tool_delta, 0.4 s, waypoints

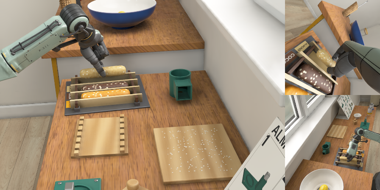R -163 566 1383, 38 92 5, -13 0 99, 15, tips 20 33 149, 20 81 150, 9 54 76, -14 51 67. Camera 1433, -2 44 90, 100 4 0

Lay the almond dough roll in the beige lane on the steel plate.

R505499500499491499485t500509498i501492498m500500500r500499501
